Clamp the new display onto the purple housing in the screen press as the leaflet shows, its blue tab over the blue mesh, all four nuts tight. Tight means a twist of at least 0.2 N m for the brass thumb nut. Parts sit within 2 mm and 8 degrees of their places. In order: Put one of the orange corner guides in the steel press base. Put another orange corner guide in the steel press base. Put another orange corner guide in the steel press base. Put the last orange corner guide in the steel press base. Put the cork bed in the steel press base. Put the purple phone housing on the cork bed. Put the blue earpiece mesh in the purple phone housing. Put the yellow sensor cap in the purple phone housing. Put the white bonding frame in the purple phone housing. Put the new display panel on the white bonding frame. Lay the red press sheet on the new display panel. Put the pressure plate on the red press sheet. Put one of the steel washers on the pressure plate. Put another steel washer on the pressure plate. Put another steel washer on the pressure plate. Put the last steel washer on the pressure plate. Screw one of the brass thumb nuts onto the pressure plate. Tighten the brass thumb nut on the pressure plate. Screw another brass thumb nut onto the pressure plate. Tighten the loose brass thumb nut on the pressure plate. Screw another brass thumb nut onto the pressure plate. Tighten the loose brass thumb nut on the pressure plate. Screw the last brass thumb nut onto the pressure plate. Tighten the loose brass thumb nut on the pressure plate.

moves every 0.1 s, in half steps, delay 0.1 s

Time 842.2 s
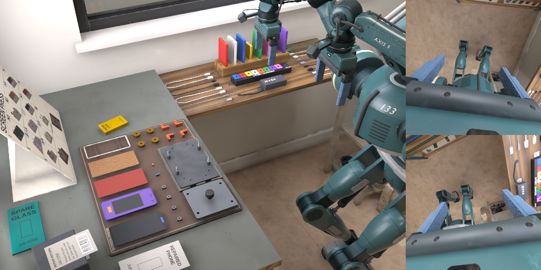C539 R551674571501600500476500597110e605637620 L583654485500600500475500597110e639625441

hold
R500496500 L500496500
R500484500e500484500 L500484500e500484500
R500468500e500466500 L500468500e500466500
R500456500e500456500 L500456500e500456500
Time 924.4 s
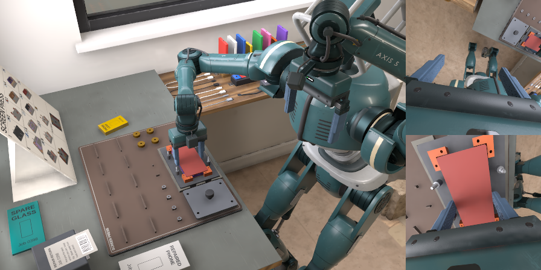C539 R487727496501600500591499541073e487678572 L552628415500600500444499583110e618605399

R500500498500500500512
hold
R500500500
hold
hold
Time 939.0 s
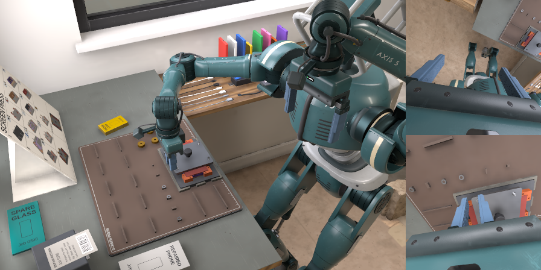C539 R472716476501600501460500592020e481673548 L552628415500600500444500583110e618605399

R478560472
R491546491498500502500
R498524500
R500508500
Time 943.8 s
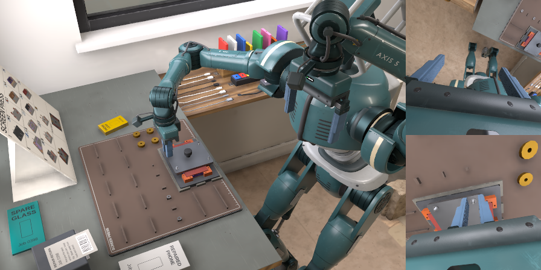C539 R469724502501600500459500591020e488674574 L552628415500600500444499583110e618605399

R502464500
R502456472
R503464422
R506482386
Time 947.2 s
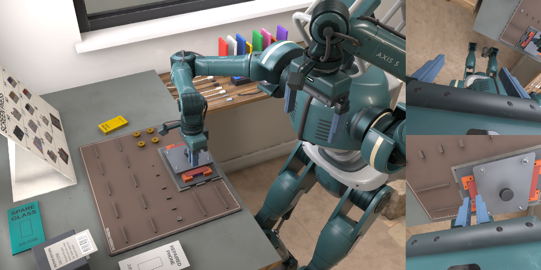C539 R495716487500600500459500591011e484673563 L552628415500600500444499583110e618605399

R534528536
R515522515
hold
hold
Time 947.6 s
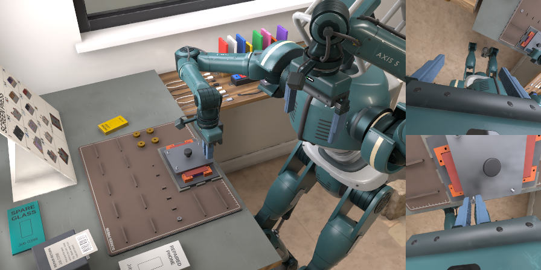C539 R502721494501600500459500591011e485675567 L552628415500600500444499583110e618605399

hold
hold
R500504498
R500508498500502500500
R500510500
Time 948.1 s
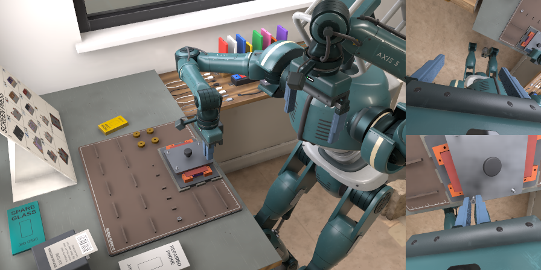C539 R502721494501600500460500592011e485675567 L552628415500600500444499583110e618605399

R500508500
R500508500
R498508500
hold
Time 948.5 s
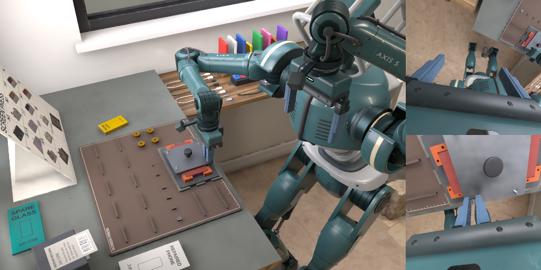C539 R502723494501600500460500592011e485676567 L552628415500600500444499583110e618605399

R500502500
hold
hold
R500500500500500500509
hold
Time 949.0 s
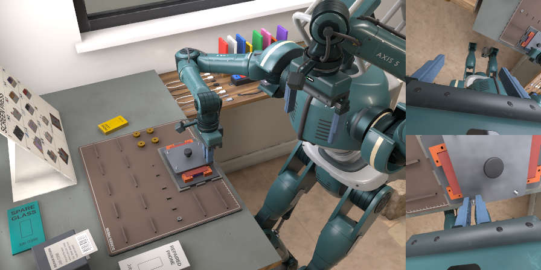C539 R502724494501600500460500592014e485676567 L552628415500600500444499583110e618605399

hold
hold
R500496500
R500474498
R497454490
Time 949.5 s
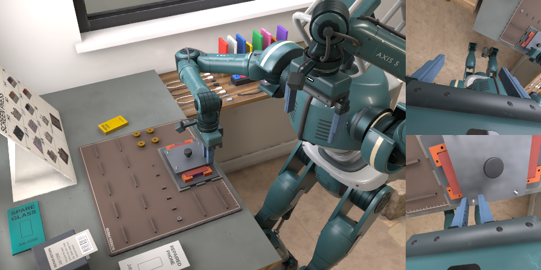C539 R502723494501600500460500592020e485675567 L552628415500600500444500583110e618605399

R479458449
R462474403e474486406
R454488381 Le500500500
R450496378
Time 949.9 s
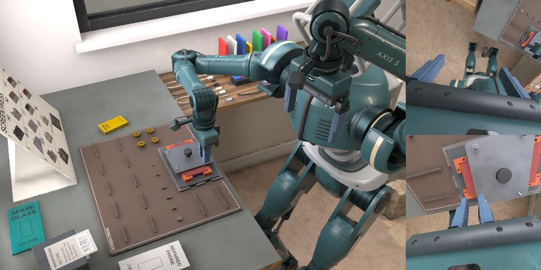C539 R497715480501600501460500592020e481672549 L552628415500600500444500583110e618606399

R450504378
R452514379
R452530381
R457546393
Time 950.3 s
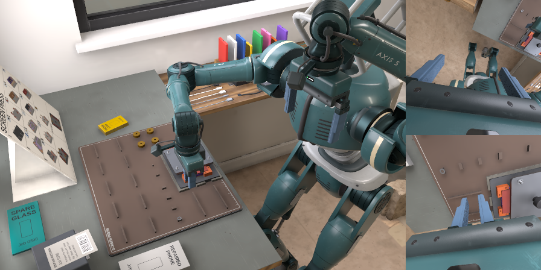C539 R486717453502600501460500592020e483671524 L552628415500600500444500583110e618605399

R471554430
R484550467
R493532489
hold
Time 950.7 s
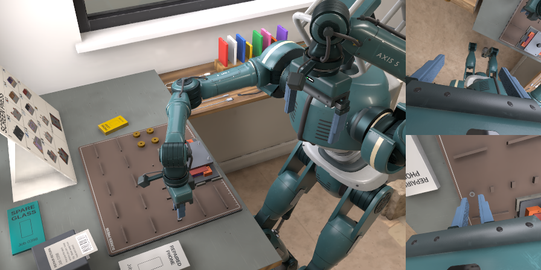C539 R481727440501600501460500592020e486675515 L552628415500600500444500583110e618605399

R500502500500500502500
hold
hold
R498506500
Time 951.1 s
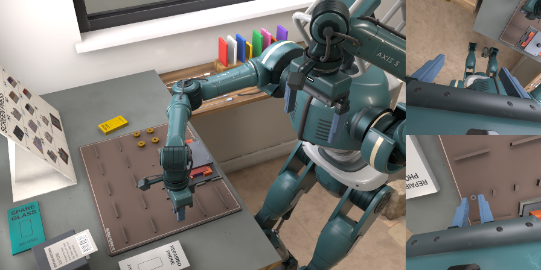C539 R481728440500600501460499592020e486675515 L552628415500600500444499583110e618605399

R498514500
R500520500
R500518500
R500510500
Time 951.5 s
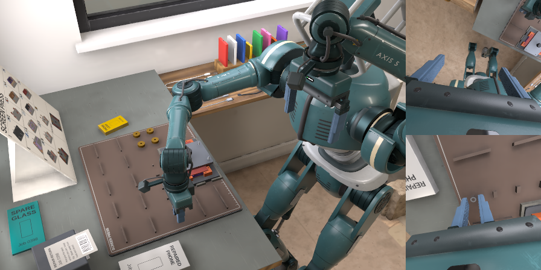C539 R481731440500600501460499592020e486677515 L552628415500600500444499583110e618605399

hold
hold
R500500500500500500489
hold
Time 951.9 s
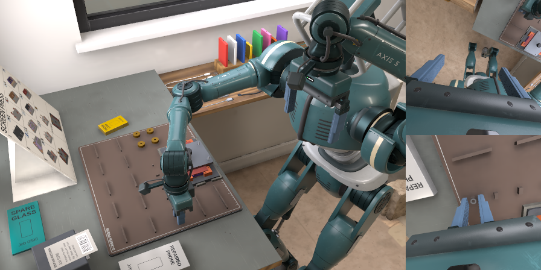C539 R481731440500600501460499592018e486677515 L552628415500600500444499583110e618605399

hold
hold
R500496500
R502478502500504500500
